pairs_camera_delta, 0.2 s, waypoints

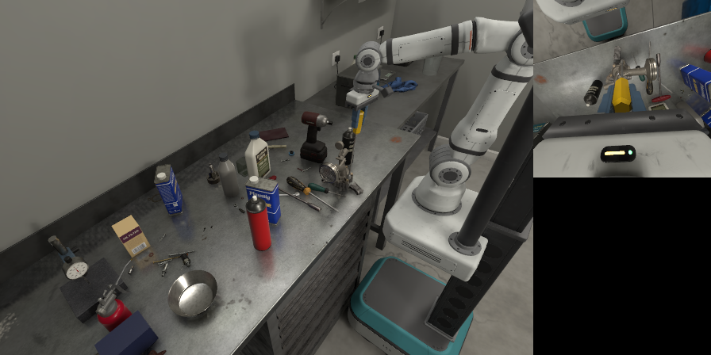R 315 -189 1014, 6 74 66, -78 45 -44, 25. Base. Camera 853, -10 -76 -64

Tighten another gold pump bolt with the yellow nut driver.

position x=+6 y=-5 z=+0 rotation rx=-1.6 ry=-21.3 rz=-18.9 grip=-10
